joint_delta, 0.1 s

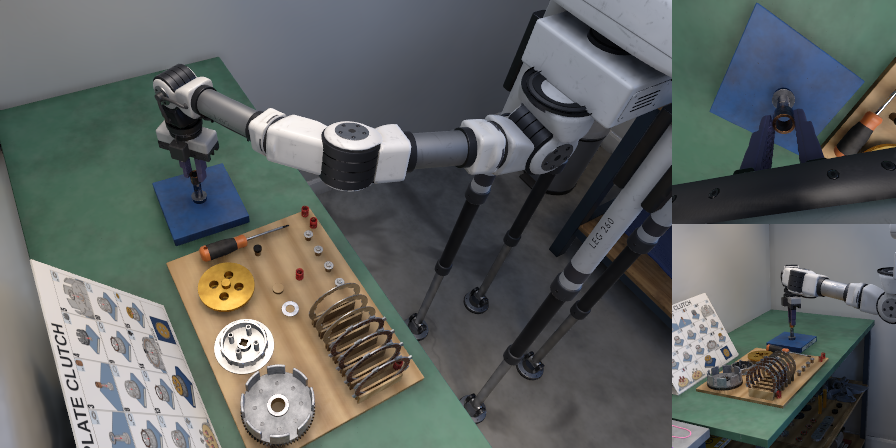R joints 7 96 100 61 79 84 71, 767 -390 111, 0 0 -100, -67 74 0, 23. Torso joints 672. Base. Camera 932 410 933, -35 -52 -78, -87 49 7

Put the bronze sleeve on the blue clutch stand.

R503498501496501499501477 B500500500
